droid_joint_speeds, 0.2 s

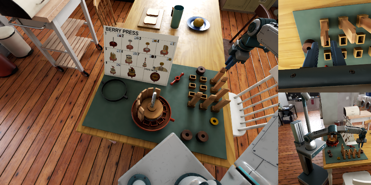R joints -5 61 48 60 -41 74 -83, 653 293 190, -2 2 -100, -78 -63 1, 24. Torso joints 519. Base. Head 52 61. Camera -36 202 763, 30 38 -87, 79 -61 0

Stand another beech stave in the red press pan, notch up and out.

[-0.01, 0.03, -0.01, -0.05, 0.00, 0.01, -0.02, 0.78, 0.000, 0.000, 0.000, 0.00, 0.00, 0.00]
